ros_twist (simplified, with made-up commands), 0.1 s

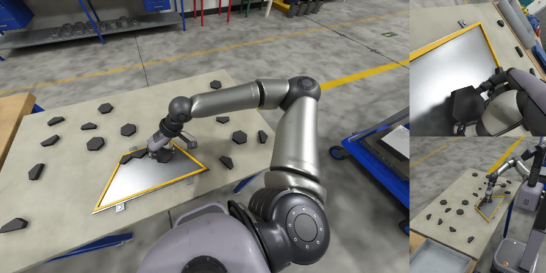R 358 39 26, 0 0 -100, -1 100 0, 33, tips 12 8 105, 13 70 105, 5 38 52, -8 36 47. Base. Head -21 58. Camera 115 -26 471, 50 -19 -85, -36 -93 0

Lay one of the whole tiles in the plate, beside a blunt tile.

twist: {linear: {x: 0.004, y: 0.001, z: -0.003}, angular: {x: 0.00, y: 0.00, z: 0.00}}
gripper: {position: 0.020}
thumb: {thumb_x: -0.005, thumb_y: -0.070, thumb_z: 0.005}
index: {index_x: -0.001, index_y: 0.070, index_z: 0.005}
middle: {middle_x: 0.000, middle_y: 0.000, middle_z: 0.000}
ring: {ring_x: 0.000, ring_y: 0.000, ring_z: 0.000}
cmd_vel: {linear: {x: 0.000, y: 0.000}, angular: {z: 0.00}}
head: {pan: 0.00, tilt: 0.00}
